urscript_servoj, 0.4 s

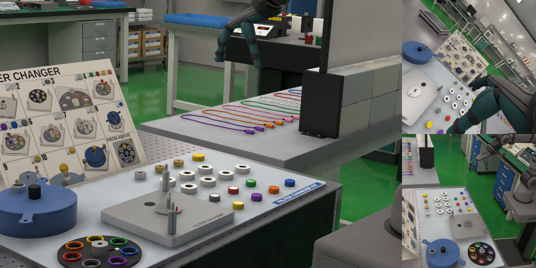R joints -6 -10 4 102 -7 51 14, 459 72 339, 0 0 -100, 100 0 0, 81, tips 13 -10 103, 20 89 104, 5 90 105. Torso joints 521. Base. Camera -405 1079 537, 67 -70 -26, -72 -70 4
servoj([-0.1110, -0.1772, 0.0757, 1.7887, -0.1296, 0.8965, 0.2375])
rq_move(0)
set_thumb([0.013, -0.010, 0.103])
set_index([0.020, 0.089, 0.104])
set_middle([0.005, 0.090, 0.105])
set_torso([0.521])
set_base([0.000, 0.000, 0.0000])

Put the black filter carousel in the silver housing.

servoj([-0.1104, -0.1786, 0.0735, 1.7898, -0.1271, 0.8961, 0.2340])
set_base([0.034, 0.091, 0.0711])
